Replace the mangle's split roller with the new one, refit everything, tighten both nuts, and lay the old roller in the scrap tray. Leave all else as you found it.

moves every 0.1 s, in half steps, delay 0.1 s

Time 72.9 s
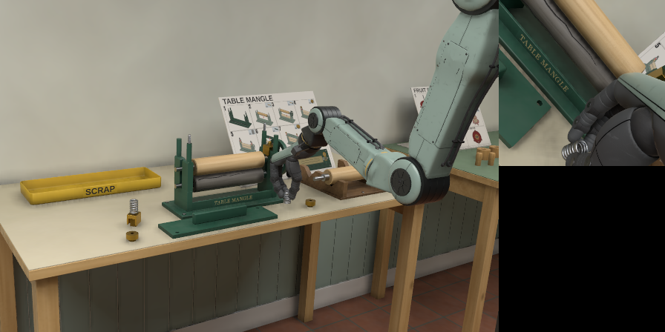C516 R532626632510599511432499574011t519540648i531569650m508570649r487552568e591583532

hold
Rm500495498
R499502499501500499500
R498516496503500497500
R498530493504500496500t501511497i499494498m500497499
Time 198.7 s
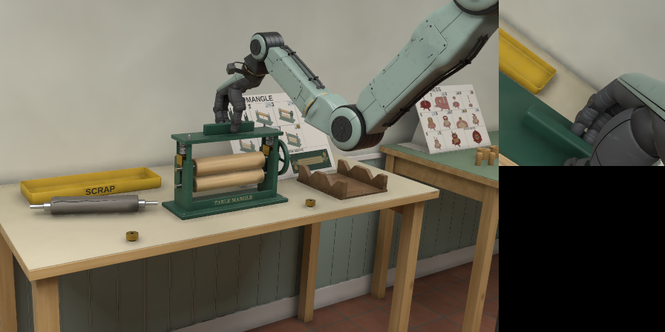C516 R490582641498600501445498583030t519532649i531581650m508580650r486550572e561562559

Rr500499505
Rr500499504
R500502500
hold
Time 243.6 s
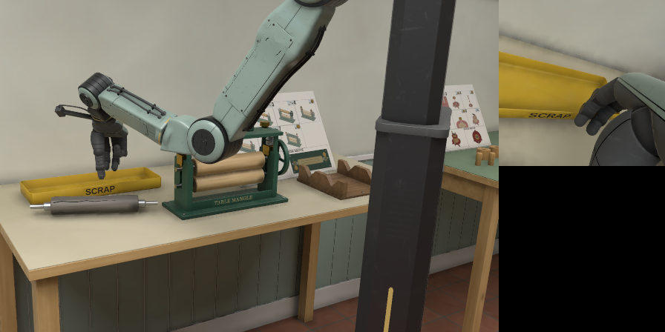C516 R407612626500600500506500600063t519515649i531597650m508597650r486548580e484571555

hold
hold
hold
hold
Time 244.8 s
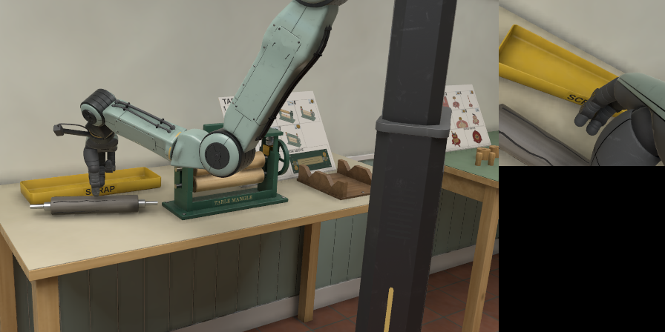C516 R404621612500600500479500598063t519515649i531597650m508597650r486548580e492577548

R500500500500500500500
hold
R500502500
R499516502
R501532503
R502540501
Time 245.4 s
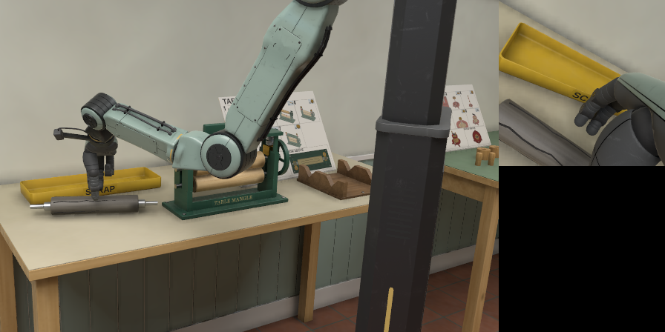C516 R403623611500600500478500598063t519515649i531597650m508597650r486548580e492577548

R500540500t500503500i500498500m500499500
R500534500t500507500i500495500m500495500
R500524500
R501514498i500495500m500495500
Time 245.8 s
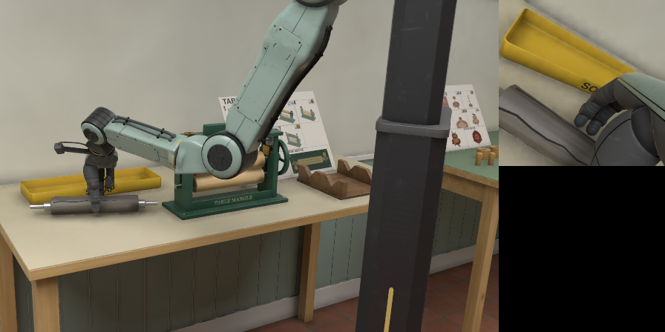C516 R403631612500600500478500598059t519518649i531595650m508596650r486548580e492577547

Rt500504500i500495500m500495500
Ri500495500
Rt500503500i500495500m500496500
Rt500504500i500495500m500496500
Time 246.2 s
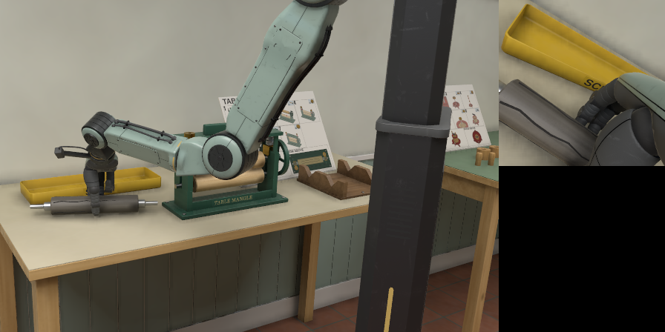C516 R403633611500600500478500598047t519523649i531589650m508589650r486548580e493578547

Ri499500500m500499500
Rt501506499i499497499m500498499
Rt502520496i499490498m500491497r500500497
Rt503533490i499482496m500484495r500500496
Rt503536488i498481495m499482494
Rt503536488i498480495m499482494r500500497
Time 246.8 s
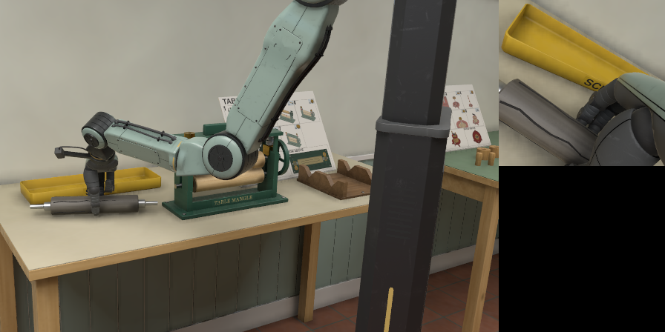C516 R403633611500600500478500598041t520527648i531586650m508587649r486549577e493578547

Rm499482494r500500497
Rr500500497
Rr500501497
R499496502r500501497
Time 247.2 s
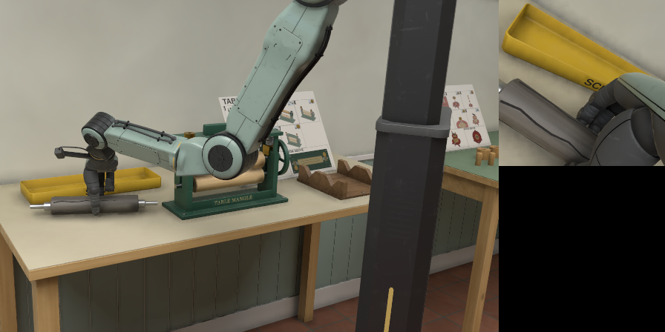C516 R403634611500600500478500598040t519528648i531586650m508586649r486549573e493578547

hold
Rr500501497
R502496501
hold
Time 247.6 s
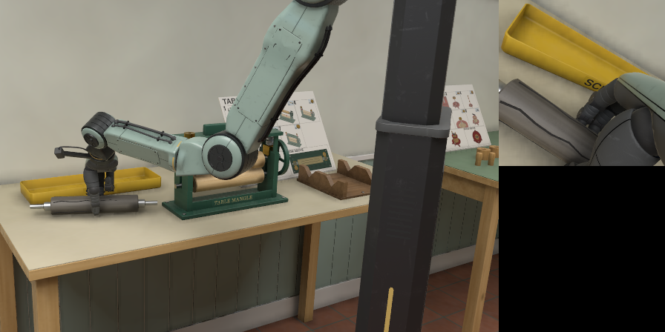C516 R403633612500600500478500598040t519528648i531586650m508586649r486550570e493578547

Rr500501498
R500492500
R500486500
R498472503
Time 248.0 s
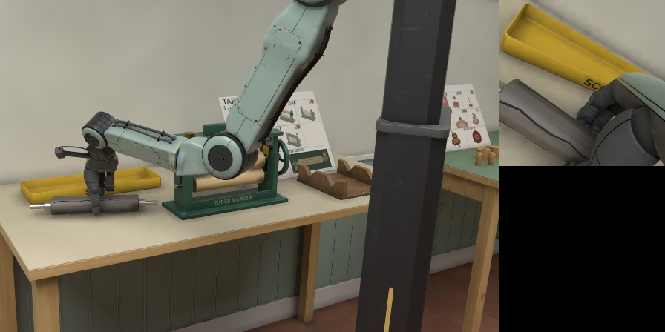C516 R403633612500600500478500598040t519528648i531586650m508586649r486551568e493578547

R495456511502498501500
R490452536505492503500
R480464567510486504500
R473474589511482505500
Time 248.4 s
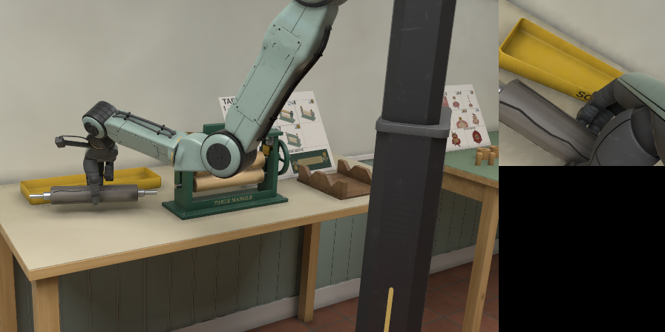C516 R402626616499600502475498597040t519528648i531586650m508586649r486551567e492577549

R472480595513480506500
R472480598515480507500
R472478595516480508500
R472478595516480508500
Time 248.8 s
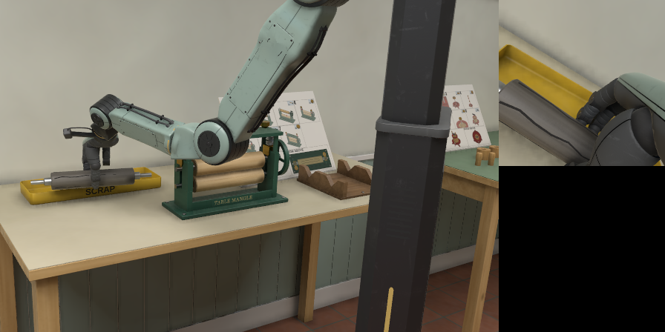C516 R396622637495599511462488592040t519527648i531586650m508586649r486551567e487572558

R472480595514480508500
R476486584512484507500
R485498559510488506500
R492504532507492504500
